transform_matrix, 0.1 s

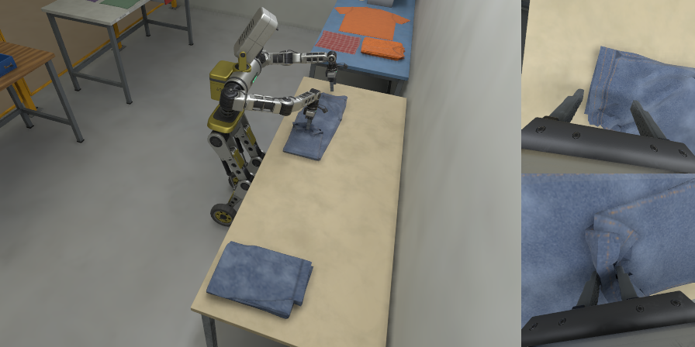R 439 113 841, 2 -19 -98, -1 -98 19, 30. L 512 524 904, 24 -1 -97, -2 -100 0, 84. Base. Camera 630 -1663 2205, -18 67 -72, 95 30 4
right matrix: 1.000 -0.015 0.018 0.439 -0.011 -0.981 -0.192 0.113 0.021 0.191 -0.981 0.841; gripper: 0.030
left matrix: 0.971 -0.017 0.239 0.512 -0.016 -1.000 -0.005 0.524 0.239 0.001 -0.971 0.904; gripper: 0.084
base: 0.000 0.000 0.000

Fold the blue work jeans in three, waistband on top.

right matrix: 1.000 -0.015 -0.004 0.438 -0.015 -0.993 -0.118 0.126 -0.003 0.118 -0.993 0.839; gripper: 0.048
